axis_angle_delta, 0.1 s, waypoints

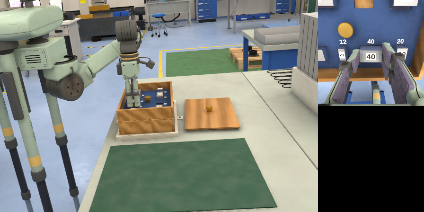R 505 -99 954, 0 -2 -100, 0 -100 2, 39. Base. Camera 654 -1160 1357, -5 92 -38, 100 3 -8

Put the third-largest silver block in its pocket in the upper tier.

position: 0.0 0.0 -0.7; rotation: 0.91 -0.39 -0.14 0.1; gripper: 3.1
base: 0.0 0.0 0.0
